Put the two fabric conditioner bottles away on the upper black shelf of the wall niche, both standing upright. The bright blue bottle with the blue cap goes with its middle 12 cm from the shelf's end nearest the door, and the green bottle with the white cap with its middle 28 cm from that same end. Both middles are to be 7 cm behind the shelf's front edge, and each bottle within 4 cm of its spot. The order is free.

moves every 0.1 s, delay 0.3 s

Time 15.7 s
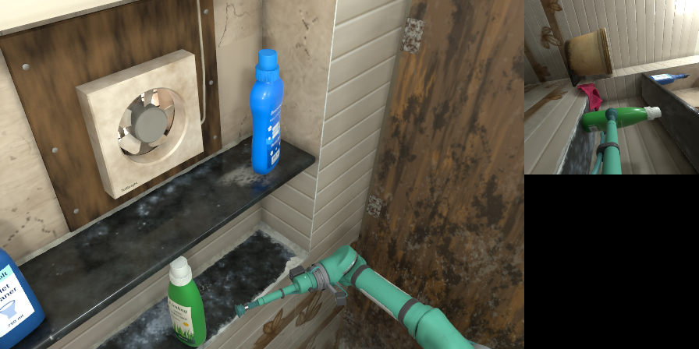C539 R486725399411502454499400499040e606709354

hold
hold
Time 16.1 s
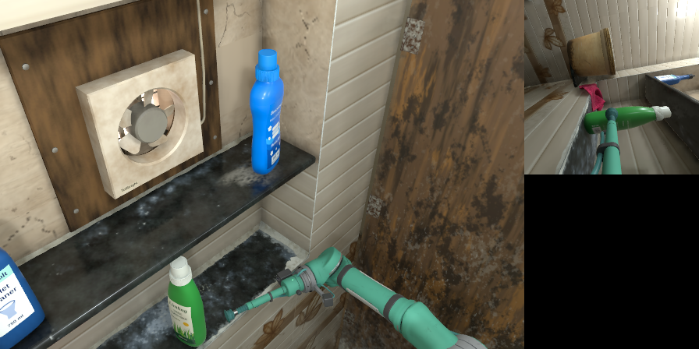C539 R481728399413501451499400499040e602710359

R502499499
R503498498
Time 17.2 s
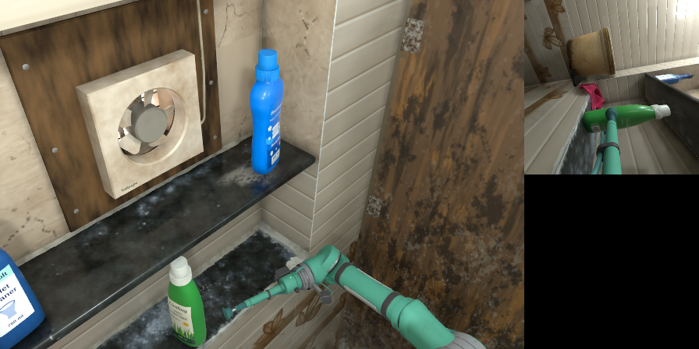C539 R479728401413501450499400500040e600711362

R482499498500500501500
R487499495
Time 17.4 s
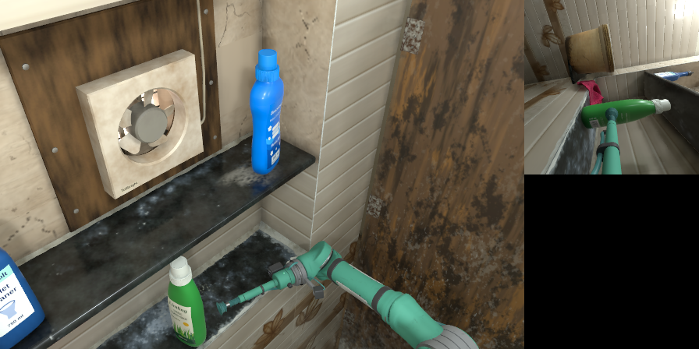C539 R475728405414500449501400500000e596713367

R491498494
R494498495
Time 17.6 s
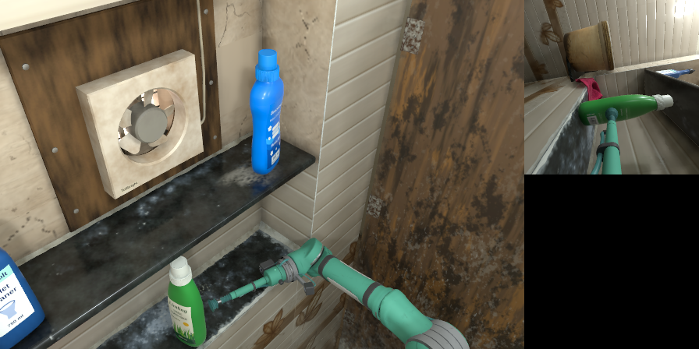C539 R470728407414499448501400500000e593714370

R495499496
R495499496
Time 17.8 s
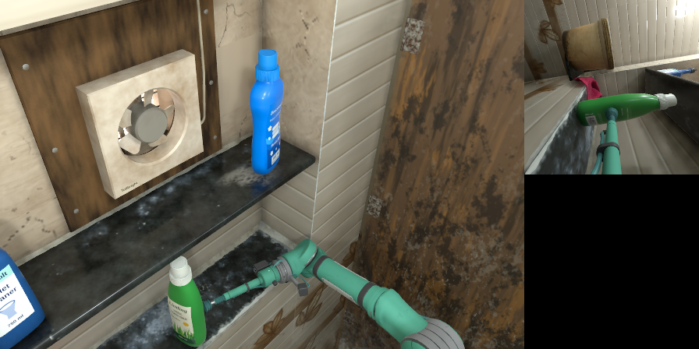C539 R466728406414499448501400500000e591714371

hold
hold
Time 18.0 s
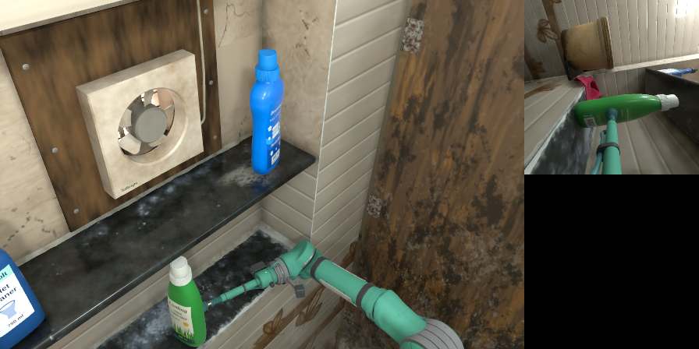C539 R465728405414499449502400500000e591714371

hold
hold
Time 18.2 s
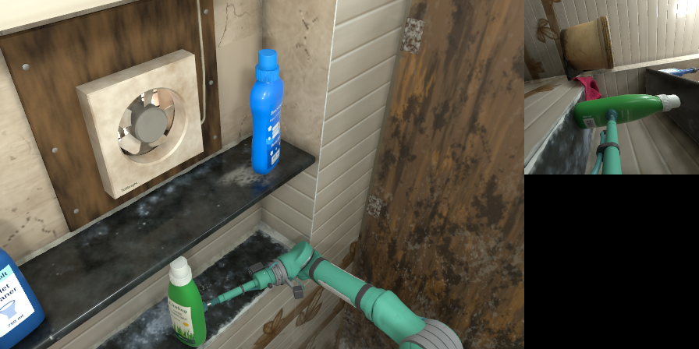C539 R463728404414499449502400500000e590714370

R500498499
R501496498
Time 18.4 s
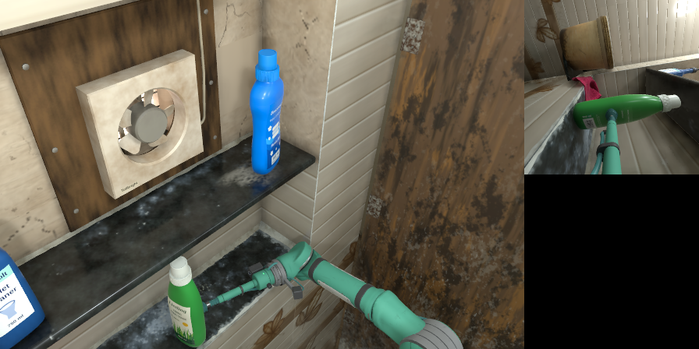C539 R463728404414499448502400500000e590714370

R503492498
R504487497
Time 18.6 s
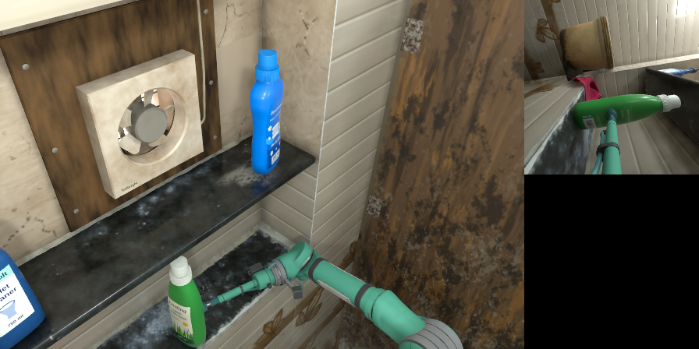C539 R463728404414499448502400500000e590715371

R504485496
R503487496
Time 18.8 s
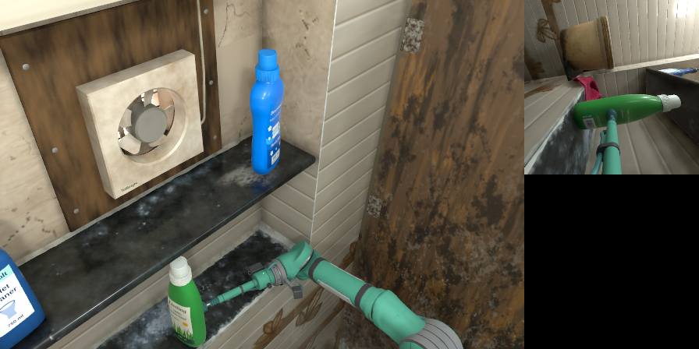C539 R463728404414499448501400500000e590714370

R502491497
hold
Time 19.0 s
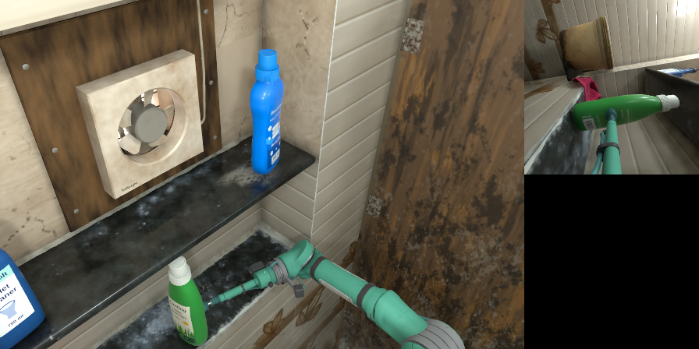C539 R464726404414499448501400500000e591714370

R499498499499500502500
hold
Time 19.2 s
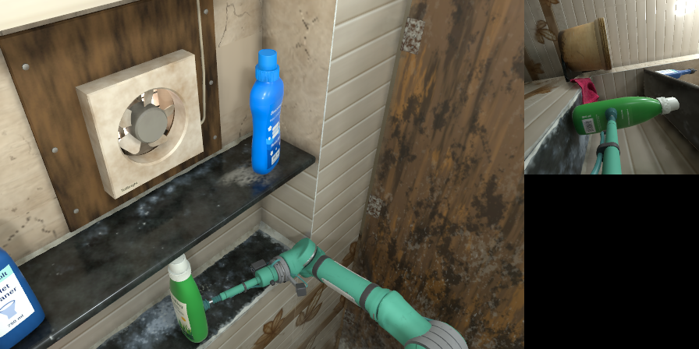C539 R465724403414499449501400500000e592713369

hold
hold
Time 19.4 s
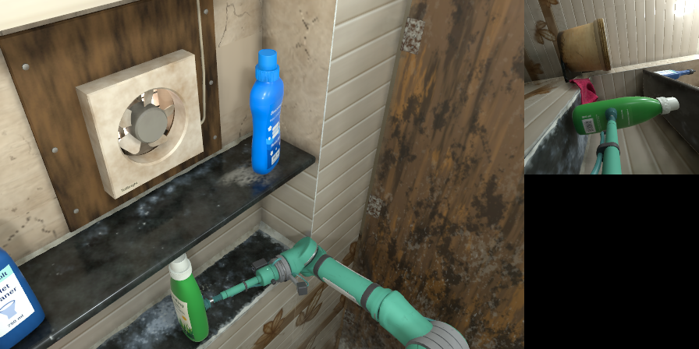C539 R466723403414499449501400500000e592713368

hold
R498498498
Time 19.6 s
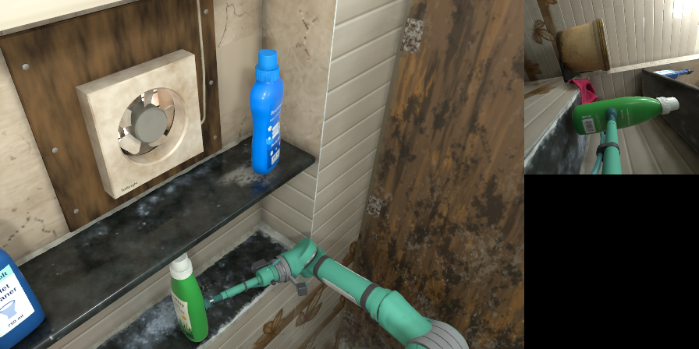C539 R466723403414498449502400501000e592713368

R497499497
hold
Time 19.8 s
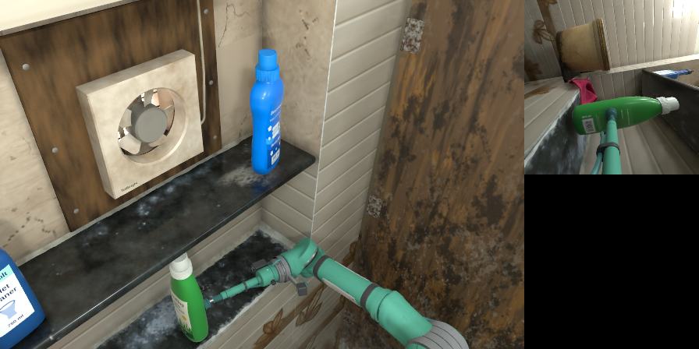C539 R466723403414498449502400501000e592713368

hold
hold
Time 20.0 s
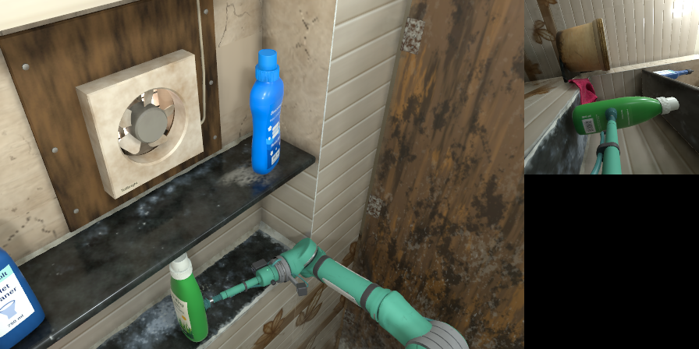C539 R466723403414498449502400501000e592713368

R505496493501500500500
R513493486501501501500
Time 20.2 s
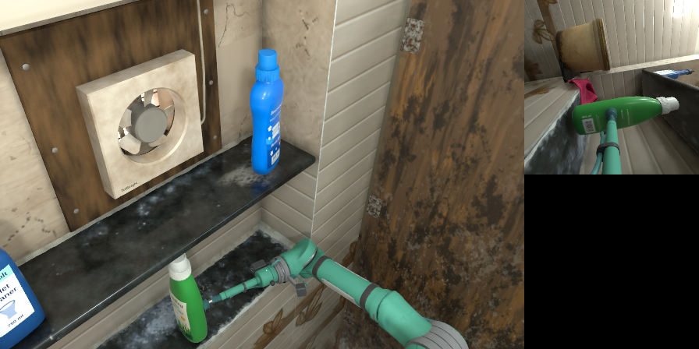C539 R465723403414498449502400501000e592713368

R521487480502502501500
R526482478504502501500
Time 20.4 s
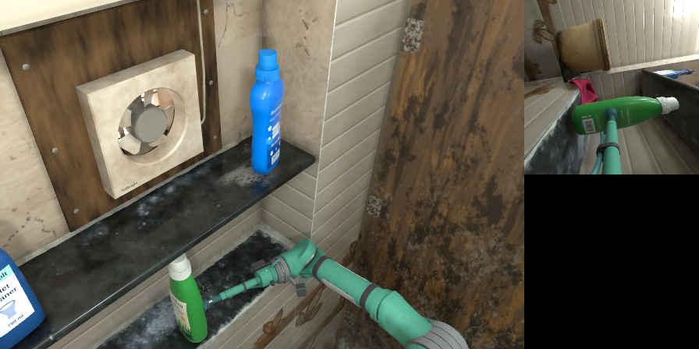C539 R465723403414498449502400501000e592713368

R529474478505503501500
R530467479504505502500
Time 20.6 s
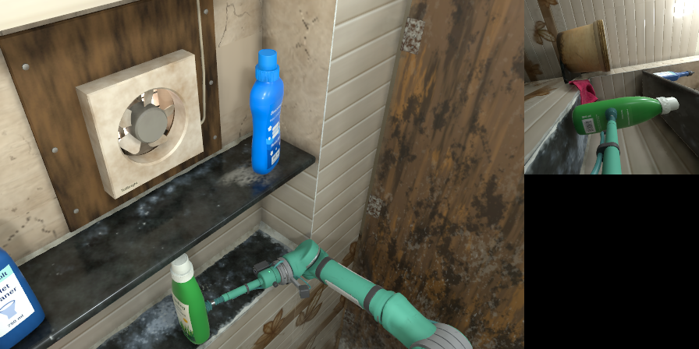C539 R468722400414498450502400500000e595712365

R527459482504505502500
R522455486504505501500
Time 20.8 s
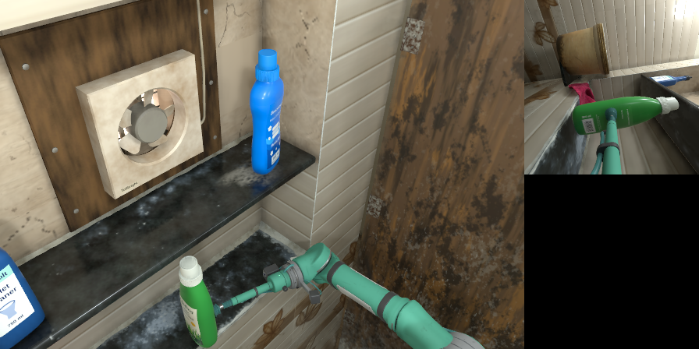C539 R474718395413499451503400497000e601710358

R516453490502506501500
R514451493501507502500
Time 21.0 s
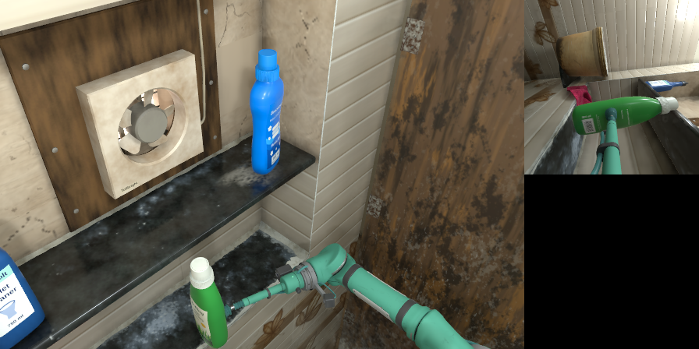C539 R481712391411500455504400494000e608708350

R513450496501507503500
R512449497501507503500
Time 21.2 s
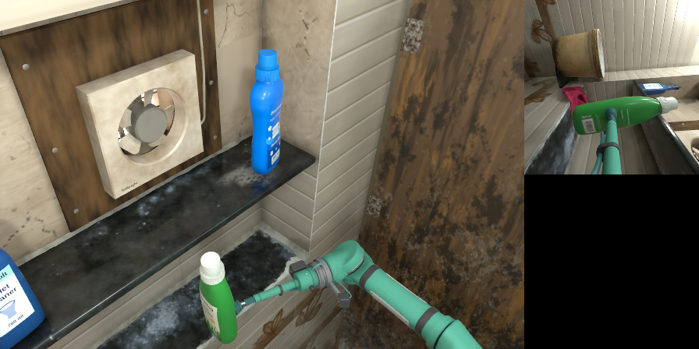C539 R486702388409501459503400491000e613707343

R511449498500508502500
R510449499499509502500
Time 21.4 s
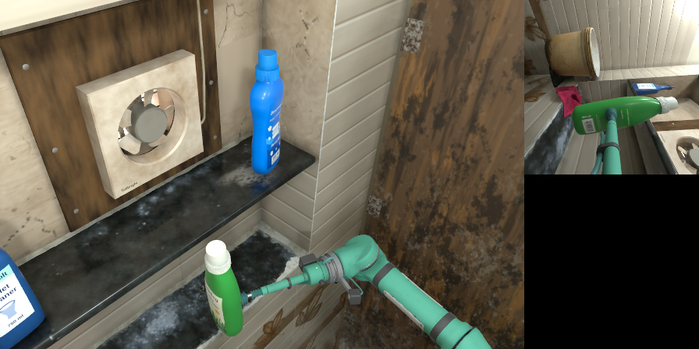C539 R490692387407501464503401490000e617707338

R509449501499510503500
R509449502499510504500
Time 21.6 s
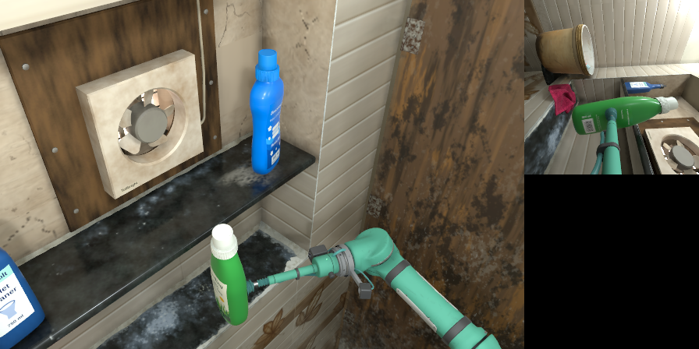C539 R493681386405500469504401489000e619707335

R508449504499511504500
R507449507499512504500
